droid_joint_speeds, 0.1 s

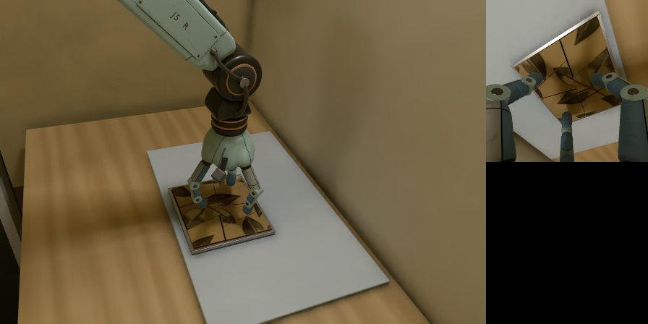R joints 2 28 98 1 43 -117, 493 -16 66, 1 0 -100, -42 91 0, 78, tips 0 -48 147, 40 23 147, -41 23 147. Torso joints 224. Base. Camera 218 -543 580, 40 70 -59, 88 -46 6

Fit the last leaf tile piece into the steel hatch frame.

[0.02, -0.63, 0.56, 0.01, 0.07, -0.02, 0.41, 0.000, 0.000, 0.000, 0.000, 0.000, 0.000, 0.000, 0.000, 0.000, 0.000, 0.000, 0.000, 0.00]
